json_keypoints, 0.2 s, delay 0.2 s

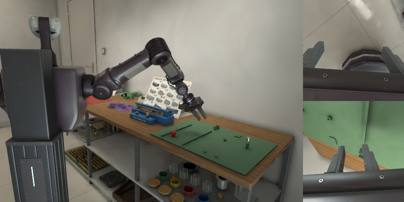R 227 -757 878, -2 -60 -80, 65 60 -47, 32. L 554 185 648, 0 0 -100, 0 -100 0, 110. Base. Camera -859 -391 1237, 97 -7 -23, -6 -100 2
{"right": {"points": [229.6, -684.7, 974.0, 210.4, -772.6, 890.4, 243.9, -741.6, 866.2]}, "left": {"points": [554.0, 184.8, 768.3, 553.8, 119.9, 648.2, 553.7, 249.9, 648.4]}, "base": [0.0, 0.0, 0.000]}

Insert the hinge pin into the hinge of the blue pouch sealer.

{"right": {"points": [175.4, -717.4, 957.1, 150.9, -811.2, 881.9, 193.7, -791.4, 860.9]}, "left": {"points": [554.3, 184.4, 768.2, 553.9, 119.8, 648.0, 553.9, 249.8, 648.4]}, "base": [0.0, -0.1, 0.000]}
